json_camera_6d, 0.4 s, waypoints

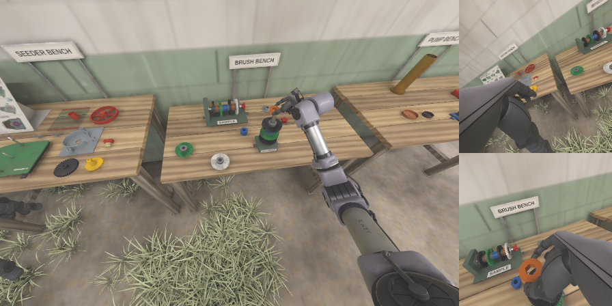R 224 -209 739, -64 22 73, 43 -69 58, 26, tips 14 19 124, 23 74 125, 5 45 63, -12 43 56, -28 40 51. L -383 156 282, 0 57 82, 46 73 -51, 96, tips 15 12 123, 26 -105 124, 5 -106 125, -16 -106 122, -40 -102 103. Base. Head -27 55. Camera 781, 0 -57 -82
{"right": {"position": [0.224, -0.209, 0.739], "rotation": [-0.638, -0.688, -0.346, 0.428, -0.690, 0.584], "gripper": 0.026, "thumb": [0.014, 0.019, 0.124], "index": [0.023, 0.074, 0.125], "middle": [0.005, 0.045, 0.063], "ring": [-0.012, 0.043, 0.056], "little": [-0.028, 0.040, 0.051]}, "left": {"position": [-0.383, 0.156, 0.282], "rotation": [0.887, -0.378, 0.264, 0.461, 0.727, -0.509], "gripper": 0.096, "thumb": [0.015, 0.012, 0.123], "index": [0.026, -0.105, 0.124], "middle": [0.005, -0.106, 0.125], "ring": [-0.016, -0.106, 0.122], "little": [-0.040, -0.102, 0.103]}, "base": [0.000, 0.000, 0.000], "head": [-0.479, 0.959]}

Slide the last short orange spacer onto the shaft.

{"right": {"position": [0.242, -0.222, 0.750], "rotation": [-0.638, -0.687, -0.346, 0.431, -0.692, 0.579], "gripper": 0.011, "thumb": [0.019, 0.043, 0.119], "index": [0.021, 0.052, 0.119], "middle": [0.005, 0.044, 0.063], "ring": [-0.012, 0.043, 0.056], "little": [-0.027, 0.039, 0.052]}, "left": {"position": [-0.384, 0.156, 0.282], "rotation": [0.887, -0.377, 0.264, 0.461, 0.727, -0.509], "gripper": 0.096, "thumb": [0.015, 0.012, 0.123], "index": [0.026, -0.105, 0.124], "middle": [0.005, -0.106, 0.125], "ring": [-0.016, -0.106, 0.122], "little": [-0.040, -0.102, 0.103]}, "base": [0.000, 0.000, 0.000], "head": [-0.478, 0.959]}
